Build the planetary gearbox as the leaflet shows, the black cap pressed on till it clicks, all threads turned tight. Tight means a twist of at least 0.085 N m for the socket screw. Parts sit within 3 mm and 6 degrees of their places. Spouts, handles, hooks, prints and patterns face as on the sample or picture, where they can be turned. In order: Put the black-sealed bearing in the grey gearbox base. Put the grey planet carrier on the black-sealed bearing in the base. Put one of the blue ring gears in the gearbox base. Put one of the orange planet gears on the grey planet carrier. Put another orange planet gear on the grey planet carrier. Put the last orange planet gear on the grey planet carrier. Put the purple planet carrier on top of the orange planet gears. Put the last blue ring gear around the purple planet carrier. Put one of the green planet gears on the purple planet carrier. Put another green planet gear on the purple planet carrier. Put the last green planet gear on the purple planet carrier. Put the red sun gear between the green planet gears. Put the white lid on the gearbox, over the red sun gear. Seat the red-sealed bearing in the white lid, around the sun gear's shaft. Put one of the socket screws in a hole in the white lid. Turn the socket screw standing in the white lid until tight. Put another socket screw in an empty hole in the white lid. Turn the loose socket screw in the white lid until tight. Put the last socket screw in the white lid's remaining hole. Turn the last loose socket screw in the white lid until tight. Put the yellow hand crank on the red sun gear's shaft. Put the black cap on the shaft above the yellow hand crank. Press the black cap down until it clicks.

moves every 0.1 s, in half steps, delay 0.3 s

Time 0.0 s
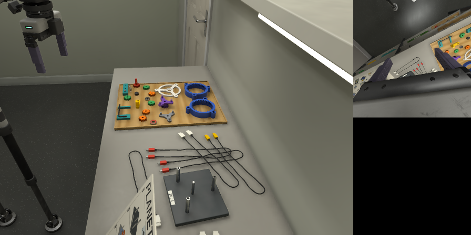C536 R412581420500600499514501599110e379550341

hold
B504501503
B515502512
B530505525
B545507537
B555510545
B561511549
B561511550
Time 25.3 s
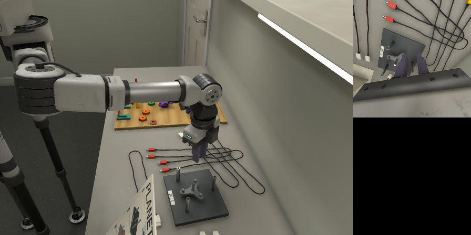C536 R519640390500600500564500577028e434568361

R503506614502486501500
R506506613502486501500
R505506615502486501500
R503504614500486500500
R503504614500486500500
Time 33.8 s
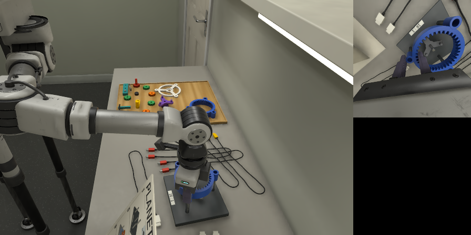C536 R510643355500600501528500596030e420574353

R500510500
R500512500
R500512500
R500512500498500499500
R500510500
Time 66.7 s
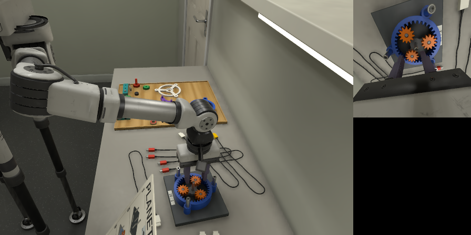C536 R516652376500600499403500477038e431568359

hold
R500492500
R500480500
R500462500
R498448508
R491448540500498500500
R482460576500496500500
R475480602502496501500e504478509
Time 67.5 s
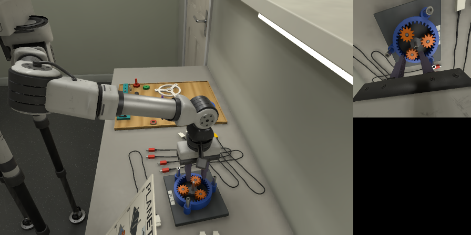C536 R516648376500600499403500477036e430566359

R472494609502496501494e512486511
R473504612500496500500e520488514
R472504613500494500500e527490518
R472506613
R473506612502496501496
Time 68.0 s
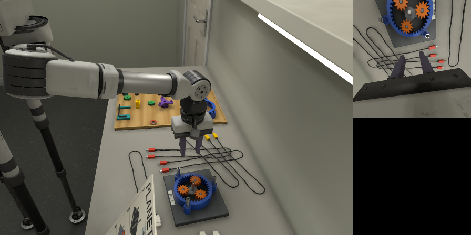C536 R511640395500600500403500474036e430559361

R473508612502496501500
R472506613502494501500
R472506613500494500500
R473506612500496500500
R473506612500496500500
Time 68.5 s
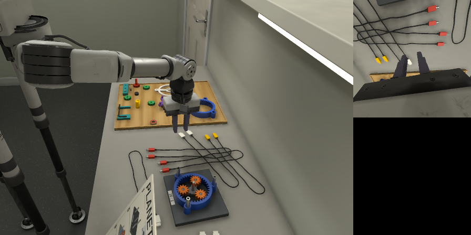C536 R504641424500600500404500471026e439556367

R473506612502496501500
R473506612502494501500
R470506613
R470506613500496500500e556510571
R471506611501494498500e553512576
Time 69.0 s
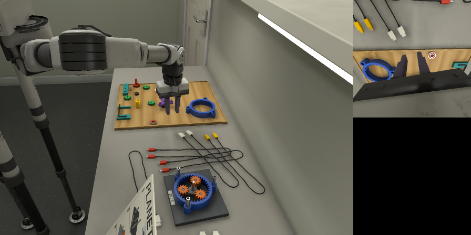C536 R497643453500600499406500466026e453555379

R474508608e549514576
R475512597502496501500
R482516571
R489516544
R495510518
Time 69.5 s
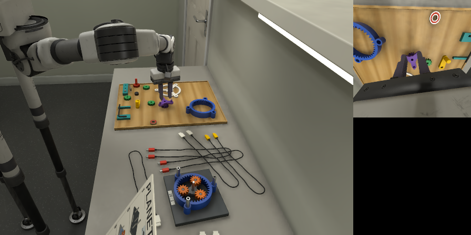C536 R489644481501600500407500462026e467557398

hold
R500500500
hold
R500502500
R500508500
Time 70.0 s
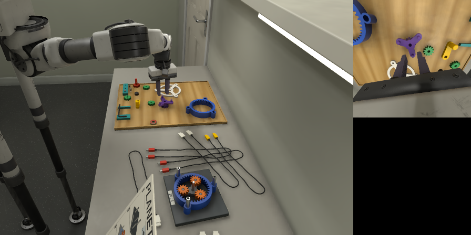C536 R486647492500600500408500461026e471559407

R501516498
R500526500498498499500
R500534500
R500530500
R501520498
R500508500
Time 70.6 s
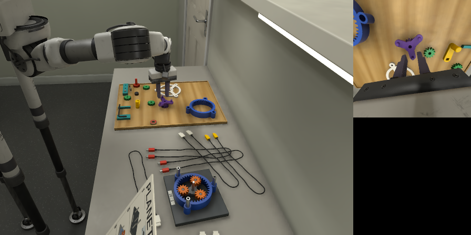C536 R486651492500600499408500461026e472561408

hold
hold
R500500500500500500492
hold
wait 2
R500500500500500500492
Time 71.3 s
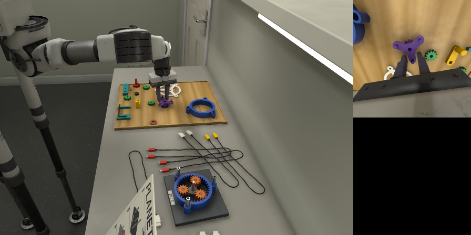C536 R486655492500600499408500461026e473563409

hold
hold
hold
R500492500500500500493
R500480500
R500460500
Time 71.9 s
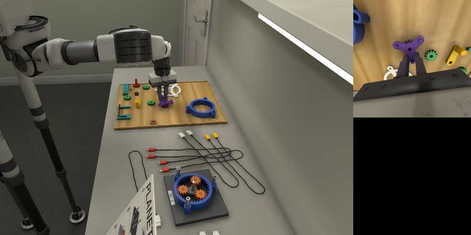C536 R486655492500600499408500461016e473563409

R503444495500502500500
R507434468500508500500
R514434437500512500500
R521452410502516501500
R526474396500518500500
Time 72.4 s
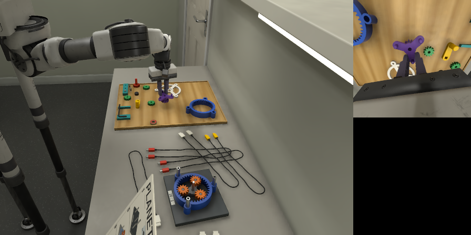C536 R487646491500600500408500462016e471559407

R527490388499518502500
R529492389499518502500e447502424
R527494388500518500500e447530419
R527494388498518499500e445532423
R528496387498518499500
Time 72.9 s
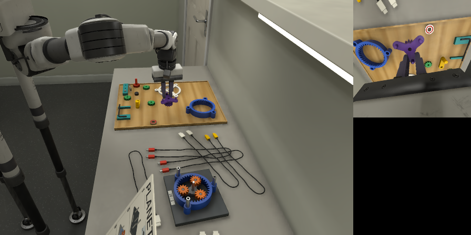C536 R493637466500600500403500476016e459552389

R527494388498518499500
R527494388500518500500
R527494388500520500500
R527494388500520500500
R527494388498518499500
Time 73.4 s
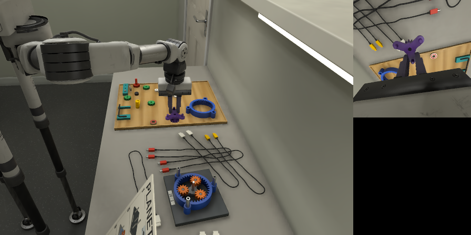C536 R500635438500600500400500491016e445556371

R527494388498518499500
R527494388500518500500
R527494388500518500500
R526494387497518501500e479514485
R526498387497518501500
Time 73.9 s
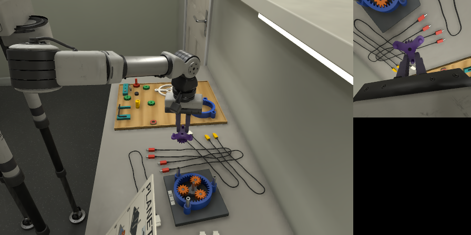C536 R507634409500600500400500508016e432557363

R527504393500518500500
R523520411500514500500
R516530434498510499500
R508528466
R504518488
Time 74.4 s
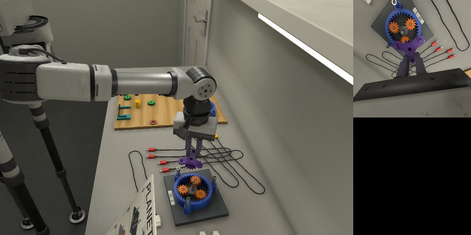C536 R514634381499600500403499524016e428560359

hold
hold
hold
R500502500
R500508500
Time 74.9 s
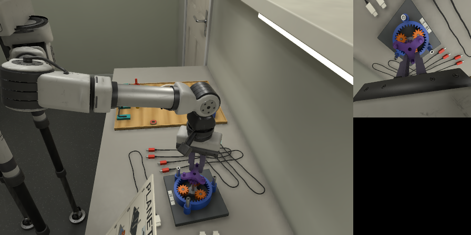C536 R516639374500600499404500527016e428564358

R500510500
R499510502
R499510502
R500512500
R500512500
R500512500
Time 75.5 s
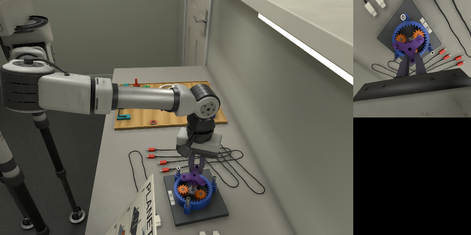C536 R516640375500600499404500527016e428565358

R500510500
R500510500
R500510500
R500510500
R500510500
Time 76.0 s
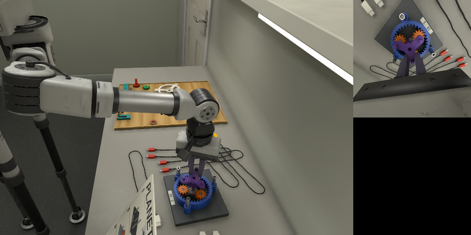C536 R516643375500600499404500527016e429566358

R500510500
R500510500
R500510500
R500512500
R500512500
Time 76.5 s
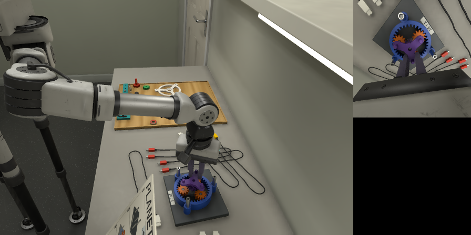C536 R516646375500600499404500527016e429568358

R500510500
R500510500
R500508500500500500510
R500504500500500500507
hold
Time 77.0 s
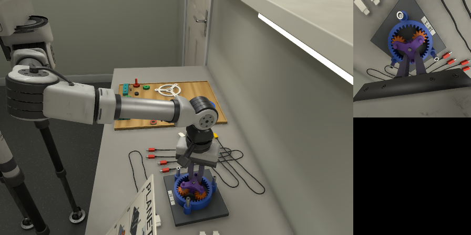C536 R516649375500600499404500527016e429569358

hold
hold
hold
hold
hold
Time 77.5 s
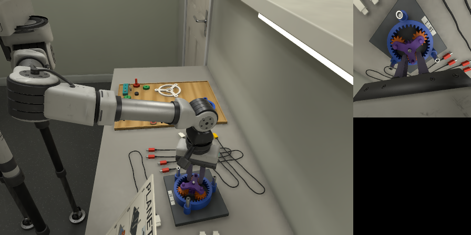C536 R516650375500600499404500527023e429570358

R500474500
R499450506
R501446538500496500500
R501460574500490500500
R502480602500486500500
R501496608500484500516
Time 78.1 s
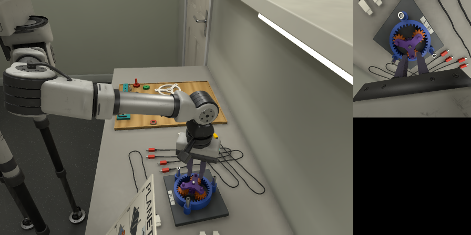C536 R516643375500600499404500527023e429567358

R501504613500484500500
R499506612502484501500
R499508612502484501500
R502508611502484501500e547508531
R501506613500482500500e550512534
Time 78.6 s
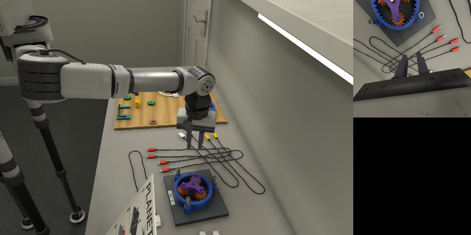C536 R516640402500600499401500514023e435562363

R501506613500484500500e552508540
R499506612500484500500
R500506610500484500500
R499508612500484500500
R499508612502484501500
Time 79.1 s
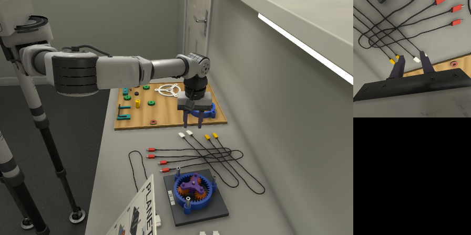C536 R516642431500600499400500500039e448563371

R501508613503484499500
R500508610501484498500
R501516604500484500500
R500524592500486500500
R500530563500490500500
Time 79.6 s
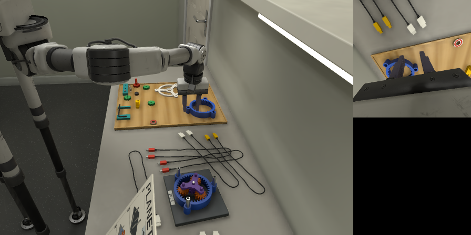C536 R516644459500600500401500485039e462565386

R500528531
R499516511
R501506503
hold
hold
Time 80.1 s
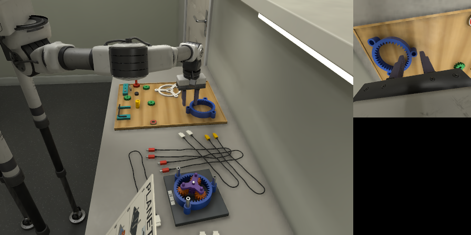C536 R515650476500600499403500477039e471569400

R501506498
R501516498
R500530500
R500536500
R500526500
hold
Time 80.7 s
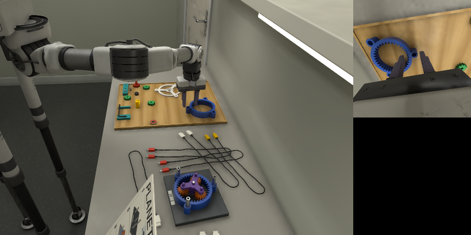C536 R516652476500600499403500477039e471570401

R500500500
R500500500500498500461
hold
hold
hold
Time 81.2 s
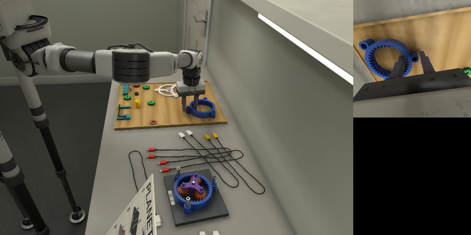C536 R516657476500600499403500477039e472573401

hold
hold
hold
hold
R500482500
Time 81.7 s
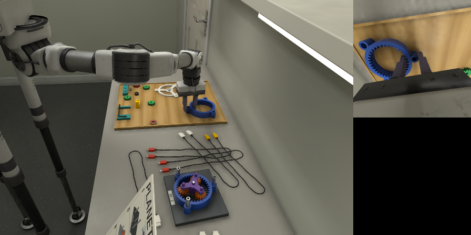C536 R516657476500600499403500476030e472573401

R499462497500502500500
R499436484501512498500
R496422464501522498500
R491430433500528500500
R488450409501530503500e452472431
R486472394502532501500e445484423
R487486388500532500500
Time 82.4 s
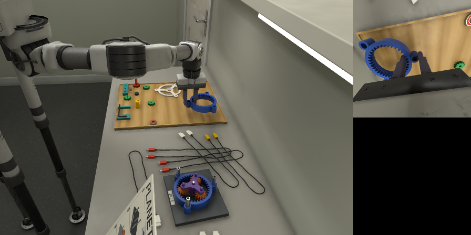C536 R515645473501600500401501484030e469566397

R485492387500532500500
R485492387500534500500
R487492388500534500500
R487492388497532501500
R485492387497532501500
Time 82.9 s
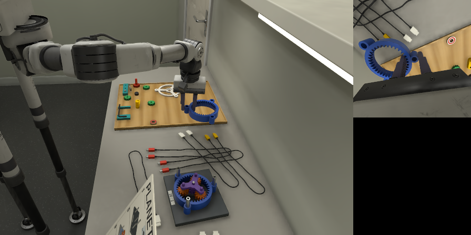C536 R512638446500600500401500512030e454560379

R485492387500532500500
R486492385500532500500
R487492388500532500500e438498464
R487492388498534499500e442502468
R487494388498534499500e444500474
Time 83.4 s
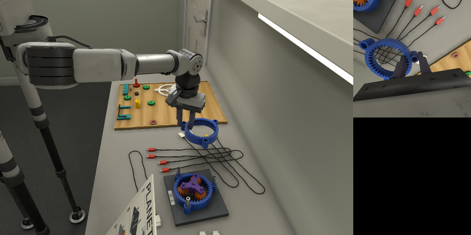C536 R509636417500600500408500540030e437557366

R487502393500532500500
R488510404500528500500
R490520435500518500500
R495524466498510499500
R499516488
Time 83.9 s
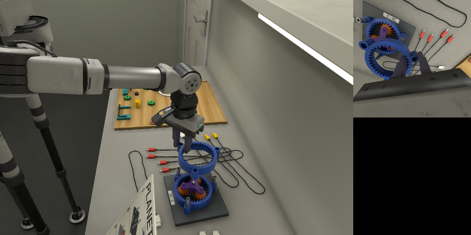C536 R505635389500600500424500565030e422557358

R500506496
hold
hold
hold
R500502500
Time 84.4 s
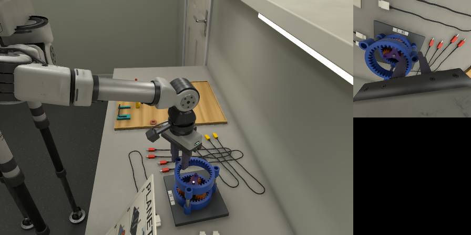C536 R504639379500600500431500572030e419559356

R500506500
R500508500
R500510500
R500510500
R500510500
R500510500499500502500
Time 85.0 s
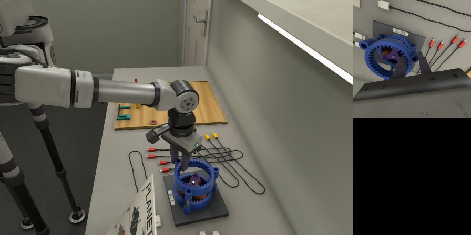C536 R504640379500600500430500572030e419559356

R500510500
R500510500500500500500
R500510500
R500510500
R500510500
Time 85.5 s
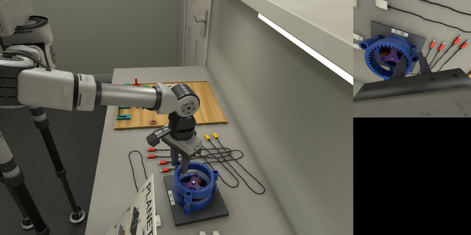C536 R504643379499600499430500572030e420561356

R500508500
R500508500
R500510500
R500510500
R500510500
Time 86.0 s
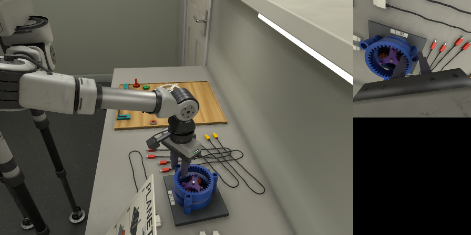C536 R504646379499600500430500572030e420562356

R500510500500500500510
R500506500500500500506
hold
hold
hold
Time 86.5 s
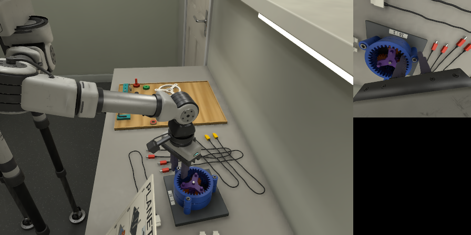C536 R504648379499600500431500572030e421563355

hold
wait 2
R500480500
R497462505500498500500
R491454536500486500500
R482464571500474500500
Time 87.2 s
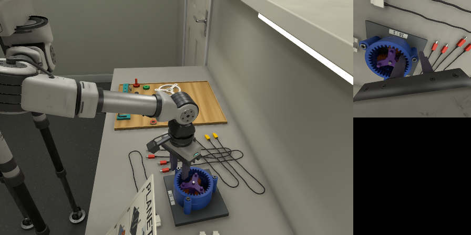C536 R504648379499600500430500572036e421563355

R474480596500464500500
R472494605500460500507e514494507
R472502609500460500500
R472506609502460501500
R470506608502460501500
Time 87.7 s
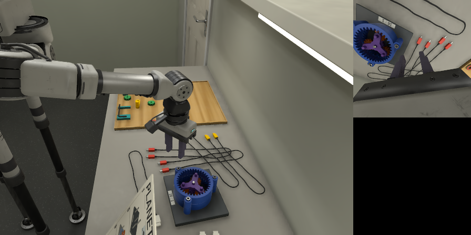C536 R500640394500600499418500557036e420557357

R471506606500458500500
R472506609500458500500
R472506609500460500500
R472504609502460501500
R472504609502460501500e563512539
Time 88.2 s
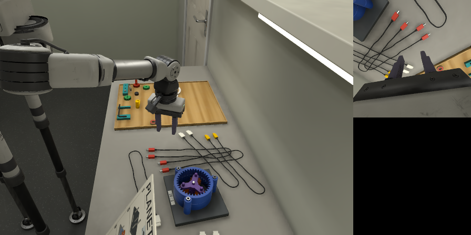C536 R492641422500600499403500524043e429557361

R470506608502460501500
R470506608500460500500
R470506608500458500500
R472506609500458500500
R470506608502460501500
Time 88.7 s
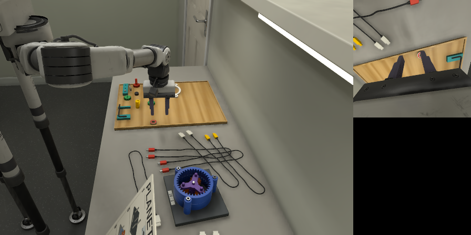C536 R484642450500600500401500488043e444558370

R471506606502460501500
R472512605500462500500
R474516596500464500500
R480522571501474498500
R490522542503484499500
